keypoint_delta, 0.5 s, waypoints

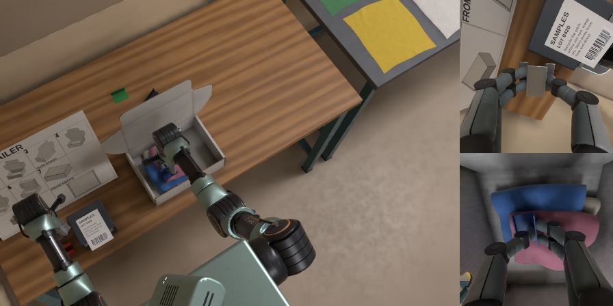R -119 1631 600, -6 100 -4, -56 0 83, 0, tips 0 -8 145, 12 6 147, -12 7 146. L -438 1543 366, 4 100 5, 81 0 -59, 23, tips 0 20 145, 12 -20 146, -12 -20 146. Base. Camera 2476, 6 93 37, 100 -6 0

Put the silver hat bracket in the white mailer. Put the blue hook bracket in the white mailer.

R500503501507499488494499509t500491501i500510500m500509500 L499500500489500508512500491t500485495i500512496m500511496 B500500500
